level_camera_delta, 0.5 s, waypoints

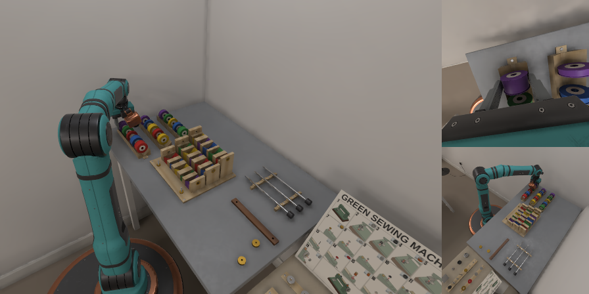R -458 759 1144, -8 99 11, 79 0 61, 55. Camera 811, 4 61 79, 100 -6 0

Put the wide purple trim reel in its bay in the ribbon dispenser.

R500470500500500500490
